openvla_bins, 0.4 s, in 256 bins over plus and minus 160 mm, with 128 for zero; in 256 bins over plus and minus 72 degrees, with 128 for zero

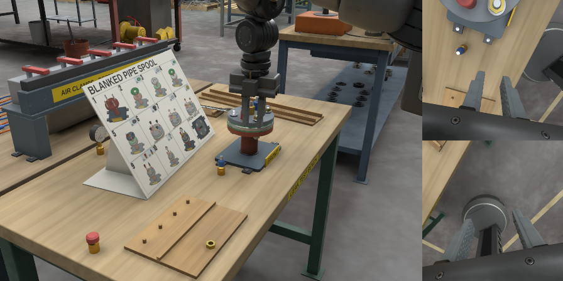R 553 -297 1158, 0 90 43, 94 -15 32, 57. L 102 -47 986, 0 90 43, 92 17 -36, 24. Base. Camera 541, 0 -91 -42

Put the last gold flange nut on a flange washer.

128 128 128 128 128 128 133 101 174 70 128 89 110 57 128 128 128
